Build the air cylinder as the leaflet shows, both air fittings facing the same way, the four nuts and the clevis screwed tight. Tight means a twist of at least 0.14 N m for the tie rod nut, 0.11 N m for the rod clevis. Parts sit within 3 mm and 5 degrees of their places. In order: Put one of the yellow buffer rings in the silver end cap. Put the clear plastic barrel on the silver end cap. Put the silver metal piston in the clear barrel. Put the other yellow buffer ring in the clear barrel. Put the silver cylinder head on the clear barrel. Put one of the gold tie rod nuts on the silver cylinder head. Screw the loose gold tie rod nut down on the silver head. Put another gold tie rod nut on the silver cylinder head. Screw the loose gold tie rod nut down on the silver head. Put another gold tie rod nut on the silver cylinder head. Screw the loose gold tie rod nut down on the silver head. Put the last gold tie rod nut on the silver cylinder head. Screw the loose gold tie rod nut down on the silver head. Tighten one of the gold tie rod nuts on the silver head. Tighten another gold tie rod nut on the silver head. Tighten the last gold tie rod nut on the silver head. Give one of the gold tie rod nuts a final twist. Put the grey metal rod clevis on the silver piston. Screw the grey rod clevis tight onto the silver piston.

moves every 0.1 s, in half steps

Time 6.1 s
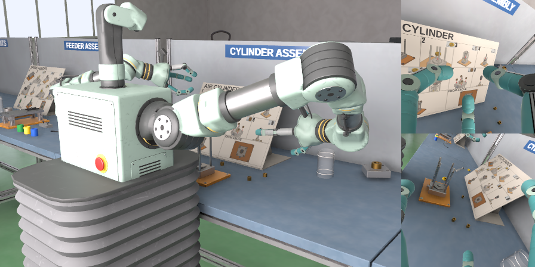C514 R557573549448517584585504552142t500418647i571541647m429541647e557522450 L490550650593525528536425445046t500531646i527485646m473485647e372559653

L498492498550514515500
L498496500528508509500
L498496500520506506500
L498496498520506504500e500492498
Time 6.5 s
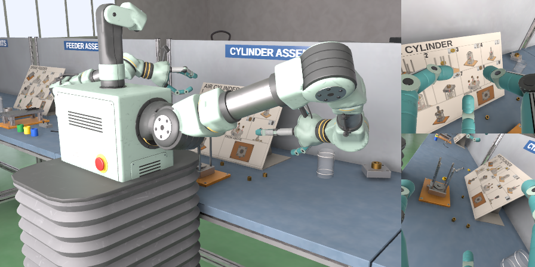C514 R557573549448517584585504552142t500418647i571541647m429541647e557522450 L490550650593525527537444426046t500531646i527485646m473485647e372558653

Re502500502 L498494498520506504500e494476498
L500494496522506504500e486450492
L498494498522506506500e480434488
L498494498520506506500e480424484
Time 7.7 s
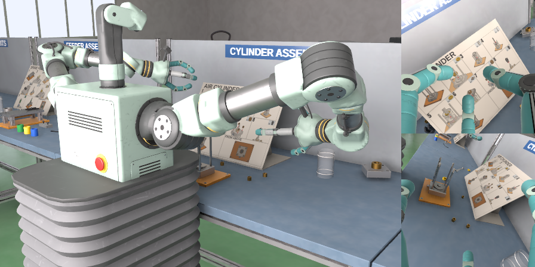C514 R557573549448517584585504552142t500418647i571541647m429541647e557522450 L490548650593524527531487406046t500531646i527485647m473485647e366525643

L500494498550512515500
L500494498542510511500
L498496498
hold
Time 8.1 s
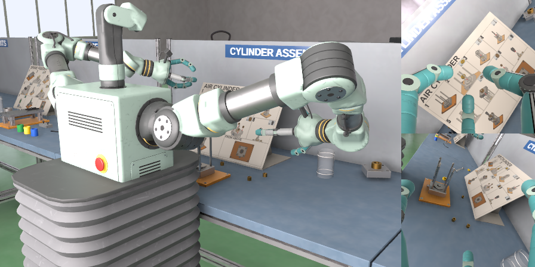C514 R557573548448517584585504552142t500418647i571541647m429541647e557522450 L490547650593524527524514404046t500531646i527485647m473485647e367517639

hold
hold
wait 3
L498496498
L496494498
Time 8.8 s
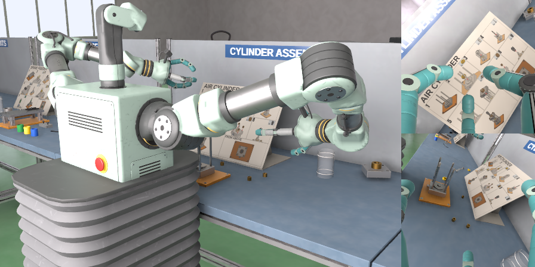C514 R557573549448517584585504552142t500418647i571541647m429541647e557522450 L490547650593524527524514404046t500531646i527485647m473485647e367517639

hold
hold
L498498498
hold
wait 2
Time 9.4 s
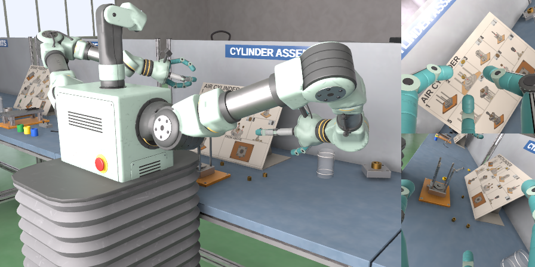C514 R557573549448517584585504552142t500418647i571541647m429541647e557522450 L490547650593524527524514404046t500531646i527485647m473485647e367516639

L500494500498500498500
L502490502496500496500e506496500
L506484502492502492500e506496500
L508476504490502490500e506498502
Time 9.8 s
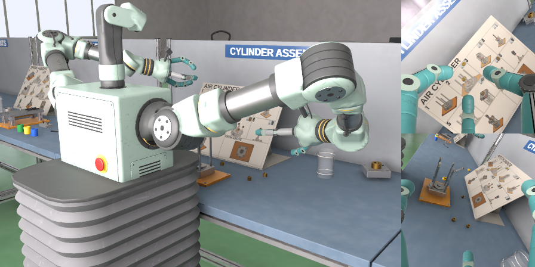C514 R557573549448517584585504552142t500418647i571541647m429541647e557523450 L491545650594522526524511404046t500531646i527485647m473485647e367516639

L510470504486504486500e506502504
L512466506482504484500e506504506
L514464508478506484500e506506506
L514462508476508483500e508508508
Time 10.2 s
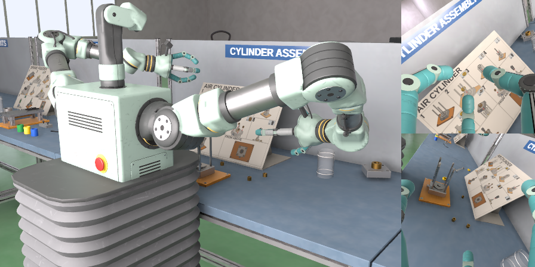C514 R557573549448517584585504552142t500418647i571541647m429541647e557522450 L494540651596516521522497402046t500531646i527485647m473485647e368516639

L514460510474508483500e508508508
L514462512470510483500e508510510
L512464514468510485500e508510510
L510466516466510489500e508510510
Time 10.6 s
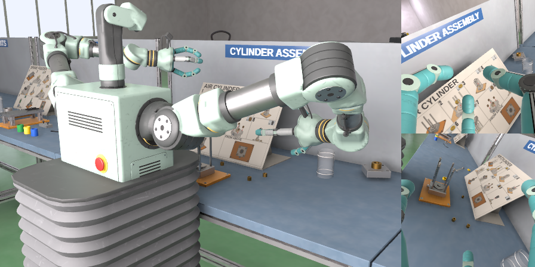C514 R557573549448517584585504552142t500418647i571541647m429541647e557522450 L497533654599510513515478404046t500531646i527485647m473485647e369517641

L506472520466510493500e508510510
L503478524464508497500
L499486532462506501500
L497494538460502505500e510514510
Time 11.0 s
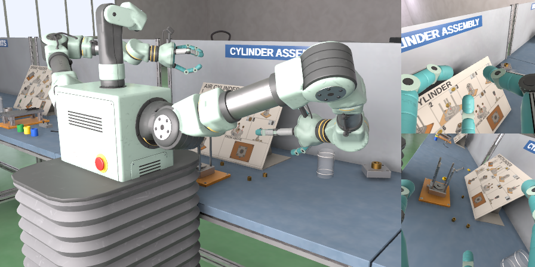C514 R557573549448517584585504552142t500418647i571541647m429541647e557522450 L498530658599511506510456411046t500531646i527485647m473485647e370519642

L493500548458498511500e510514510
L489508556458492515500e510514510
L483512568456484517500e510512510
L476518575456478519500e510512510
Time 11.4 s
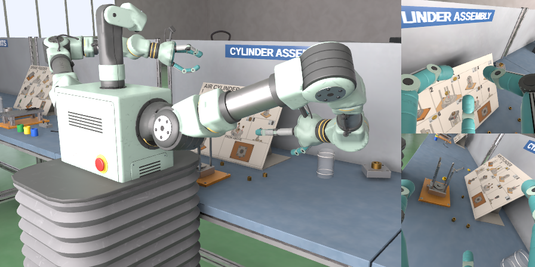C514 R557573549448517584585504552142t500418647i571541647m429541647e557522450 L496532669597522507520436426046t500531646i527485647m473485647e371521644

L470522585454472521500e510510510
L464526591454464521500e510510510
L458526599456458519500e508510508
L450528603456452517500e510510508
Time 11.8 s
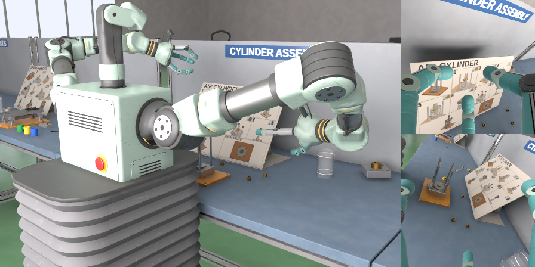C514 R557573549448517584585504552142t500418647i571541647m429541647e557522450 L489537686591537519542422453046t500531646i527485647m473485647e372523645

L444526605458446515500e510510508
L438522605460442511500e510508508
L432520603462440507500e508506506
L426518598464438503500e508506506
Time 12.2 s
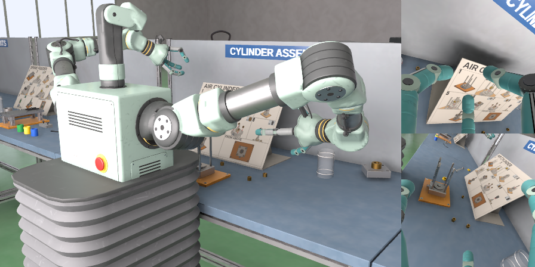C514 R557573549448517584585504552142t500418647i571541647m429541647e557522450 L480542703580549535556418486046t500531646i527485647m473485647e373525646

L424516592468438501500e508506506
L424512584470438499500e510506506
L426510576474442497500e510506506
L428506568478446496500e510506506
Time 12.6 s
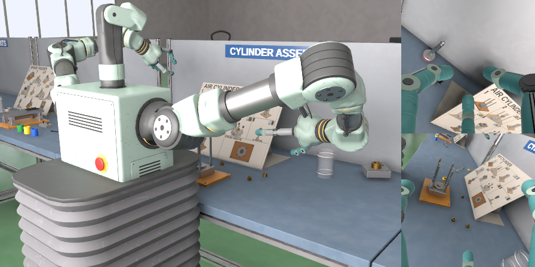C514 R557573549448517584585504552142t500418647i571541647m429541647e557522450 L464545721562558554553419527046t500531646i527485647m473485647e373527647

L435506559482450494500e506506504
L441504549486454494500e506504504
L447502539490462494500e506504504
L457500529492470496500e508502504
